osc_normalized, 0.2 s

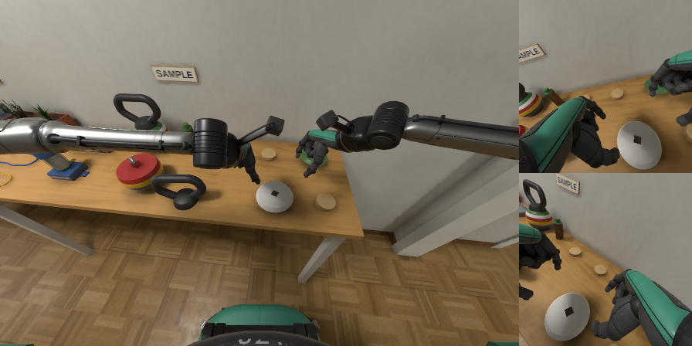R 485 -120 149, -6 33 -94, 98 17 0, 39, tips 15 10 124, 15 84 125, 6 43 74, -10 40 66, -21 39 60. L 461 13 149, 5 -34 -94, -98 -17 1, 39, tips 15 -10 124, 14 -84 125, 6 -43 74, -10 -40 66, -21 -39 60. Base. Head 0 41. Camera 135 0 499, 67 0 -75, 0 -100 0

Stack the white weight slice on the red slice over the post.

[0.003, 0.002, -0.097, 0.000, 0.000, 0.000, 0.19, 0.000, 0.000, 0.000, 0.000, 0.000, 0.000, 0.000, 0.000, 0.000, 0.000, 0.000, 0.000, 0.000, 0.000, 0.000, 0.003, 0.002, -0.097, 0.000, 0.000, 0.000, 0.19, 0.000, 0.000, 0.000, 0.000, 0.000, 0.000, 0.000, 0.000, 0.000, 0.000, 0.000, 0.000, 0.000, 0.000, 0.000, 0.000, 0.000, 0.001, 0.000, 0.000]
